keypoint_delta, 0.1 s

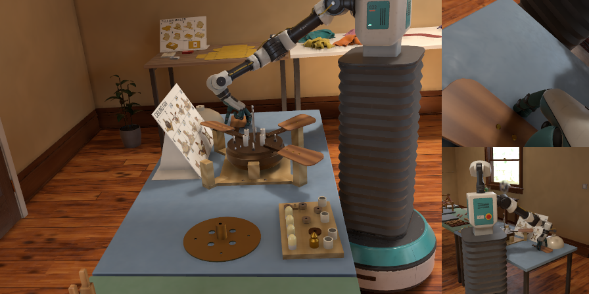R 9 745 2111, -10 99 2, 98 10 -14, 92, tips 15 -6 125, 24 100 126, 7 100 125, -10 40 66, -21 39 60. Base. Camera 1524, -4 38 92, 100 9 0

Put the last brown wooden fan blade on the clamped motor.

R500503499510499500486499503t500508500i500492500m500490501r500500500l500500500 B500500500
